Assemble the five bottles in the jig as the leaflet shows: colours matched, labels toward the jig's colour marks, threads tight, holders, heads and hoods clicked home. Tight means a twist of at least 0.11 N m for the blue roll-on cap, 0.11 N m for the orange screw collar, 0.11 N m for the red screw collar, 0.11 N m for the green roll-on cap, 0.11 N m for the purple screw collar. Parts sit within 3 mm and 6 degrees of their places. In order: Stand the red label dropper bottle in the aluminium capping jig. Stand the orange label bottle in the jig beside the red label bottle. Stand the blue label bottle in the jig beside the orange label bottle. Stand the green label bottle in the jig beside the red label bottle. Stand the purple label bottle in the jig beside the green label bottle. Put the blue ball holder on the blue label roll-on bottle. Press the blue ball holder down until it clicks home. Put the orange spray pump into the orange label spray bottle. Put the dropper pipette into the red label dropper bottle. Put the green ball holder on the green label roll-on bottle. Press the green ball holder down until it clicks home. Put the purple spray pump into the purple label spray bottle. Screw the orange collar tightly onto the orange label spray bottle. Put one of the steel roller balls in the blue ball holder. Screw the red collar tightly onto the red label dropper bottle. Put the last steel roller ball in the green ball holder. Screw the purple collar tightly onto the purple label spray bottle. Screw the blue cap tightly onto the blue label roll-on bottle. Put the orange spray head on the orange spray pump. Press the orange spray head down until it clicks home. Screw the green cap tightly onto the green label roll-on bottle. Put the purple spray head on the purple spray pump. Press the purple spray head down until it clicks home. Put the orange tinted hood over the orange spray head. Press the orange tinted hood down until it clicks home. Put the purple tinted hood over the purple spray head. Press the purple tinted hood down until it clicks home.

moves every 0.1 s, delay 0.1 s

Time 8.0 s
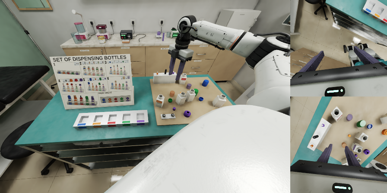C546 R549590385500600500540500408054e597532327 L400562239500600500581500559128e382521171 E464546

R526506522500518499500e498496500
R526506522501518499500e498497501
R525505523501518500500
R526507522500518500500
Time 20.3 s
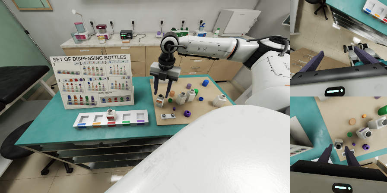C546 R522601349500600500591500459053e595533329 L400562239500600500581500559128e382521171 E464546

R500524500
R500516500
R500507500
hold
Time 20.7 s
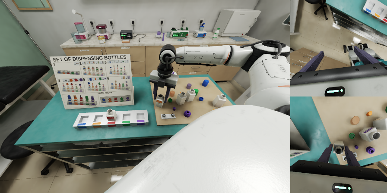C546 R522609349500600500591500459053e594535329 L400562239500600500581500559128e382521171 E464546

R500500500
R500500500500500500483
hold
hold
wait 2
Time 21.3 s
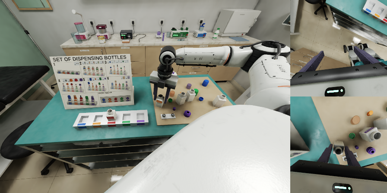C546 R523609349500600500591500459040e595535329 L400562239500600500581500559128e382521171 E464546

hold
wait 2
R499493500
R496485499
R485478495500498500500
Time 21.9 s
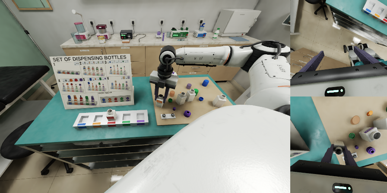C546 R522605349500600500591500459040e594534329 L400562239500600500581500559128e382521171 E464546

R472475491500495500500
R462477488500494500500e469487516
R457480486500493500500
R455482485500493500500
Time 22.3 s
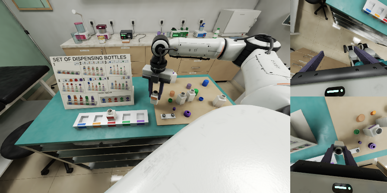C546 R509596345500600500594500466040e581529336 L400562239500600500581500559128e382521171 E464546

R455483485500493500500
R455483485500492500500
R455483485500492501500
R455483485500493501500e457487503
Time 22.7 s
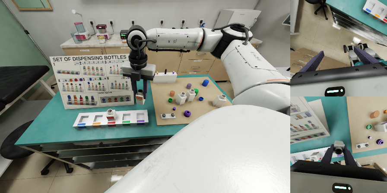C546 R489589338501600500597499477040e561525340 L400561239500600500581500559128e382521171 E464546

R455483485500493501500
R454485485500492501500
R454488485500492501500
R454495485500493500500
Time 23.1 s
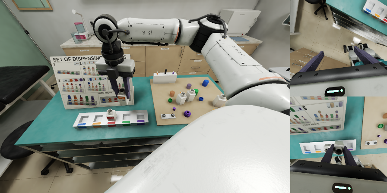C546 R466581330501600500599499490040e540521339 L400562239500600500581500559128e382521171 E464546

R454504485500492500500
R455514485501492501500
R458521487501493501500
R466529489500495501500 L500500500
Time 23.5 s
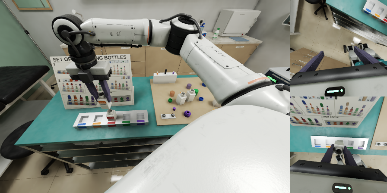C546 R447586323501600500600499501040e520523333 L400562239500600500581500559128e382521171 E464546

R474534492500496501500
R483529495500497501500
R489518497
R495508499500499501500
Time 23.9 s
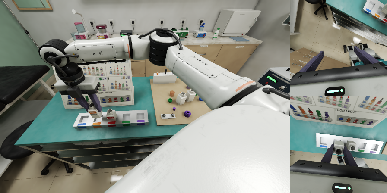C546 R439597321501600500600499506040e512529330 L400562239500600500581500559128e382521171 E464546

hold
hold
hold
hold
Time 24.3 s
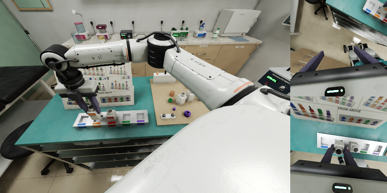C546 R438599321500600500600500506040e512530330 L400562239500600500581500559128e382521171 E464546

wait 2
R500506500501500500500
R500513500
R500516500
R500516500
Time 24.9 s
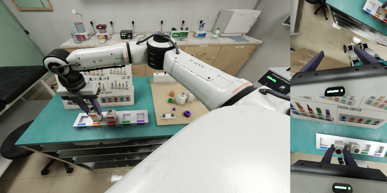C546 R438604321500600500600500506040e512532330 L400562239500600500581500559128e382521171 E464546

R500515500
R500512500
R500507500
hold
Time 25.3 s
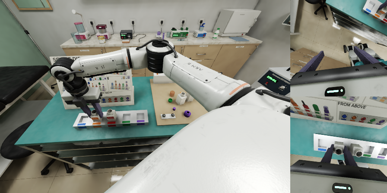C546 R438608321500600500600500506040e512535330 L400562239500600500581500559128e382521171 E464546

hold
R500501500500500500513
hold
hold
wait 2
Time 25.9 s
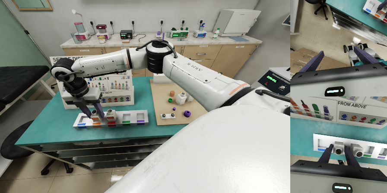C546 R438608321500600500600500506053e512535330 L400562239500600500581500559128e382521171 E464546

hold
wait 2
R500491500
R501480500e504487501
R507468502500501501500e509480504
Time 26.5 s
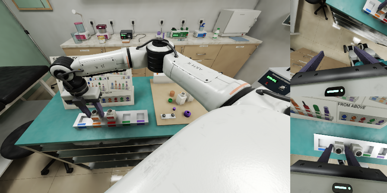C546 R438604321500600500600500506053e512532330 L400562239500600500581500559128e382521171 E464546

R516461505
R532471508500502500500
R546486511
R553496513499502499500
